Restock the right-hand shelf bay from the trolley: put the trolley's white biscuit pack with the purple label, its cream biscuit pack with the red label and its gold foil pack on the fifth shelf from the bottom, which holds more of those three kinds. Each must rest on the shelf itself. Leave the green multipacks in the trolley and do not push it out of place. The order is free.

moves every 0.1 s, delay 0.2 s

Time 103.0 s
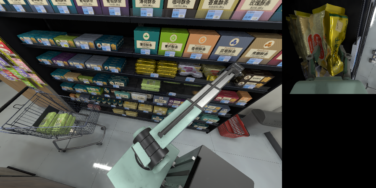C548 R684638432527576558486563424055e649598383

R495471476509500498500
R493469467510500498500
R491472455510500498500
R490477447509500498540
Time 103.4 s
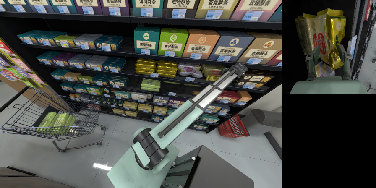C548 R683630426528571564487569429056e646594373

R489481442508500499500
R489482441507500499500
R488482441507500499500
R489484443506500499500
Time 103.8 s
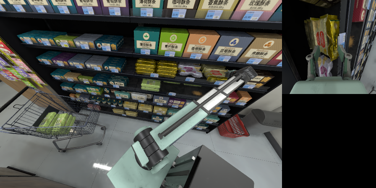C548 R680622408529564571488577437061e641591353

R490486451505500499500
R492489461504500499500
R495493477
R498497489
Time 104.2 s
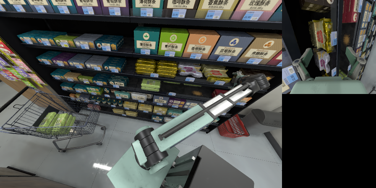C548 R676616388530558576489581443096e637590335

hold
hold
hold
hold
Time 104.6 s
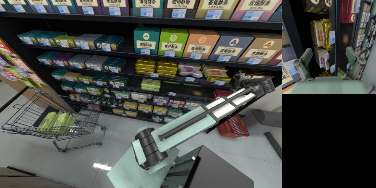C548 R675615385530557576489582443096e636589333

hold
hold
hold
hold
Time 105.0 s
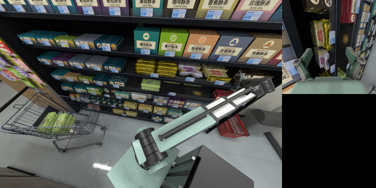C548 R675615385530557576489582443096e636589333

hold
hold
hold
hold
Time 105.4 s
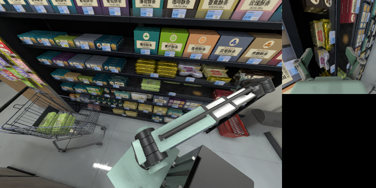C548 R675615385531557576489582443096e636589333

done
